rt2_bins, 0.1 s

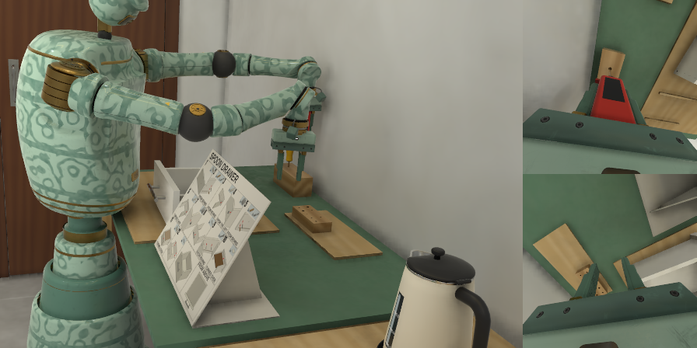R 595 -66 203, -3 -2 -100, -98 -20 3, 41. L 610 422 226, -1 1 -100, -90 -44 0, 42. Base. Camera 646 -1570 644, -8 96 -28, 99 10 7

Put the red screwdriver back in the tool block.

0 128 128 128 128 128 128 159 128 128 126 128 128 128 182 128 128 128
